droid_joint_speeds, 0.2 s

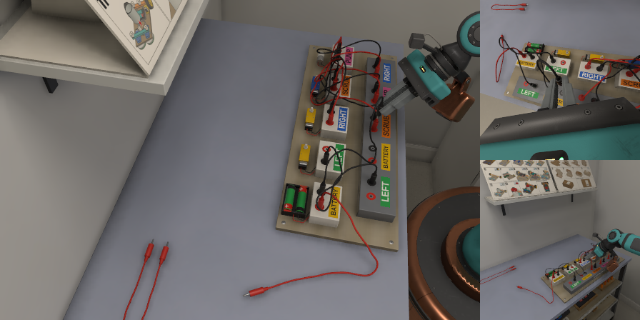R joints 27 -29 127 34 51 127, 475 -104 167, 67 14 -73, 20 -98 1, 10. Camera 797 587 852, -1 -63 -78, -100 1 0

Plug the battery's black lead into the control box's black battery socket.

[-0.17, -0.07, 0.38, -0.05, -0.56, 0.21, 1.00]
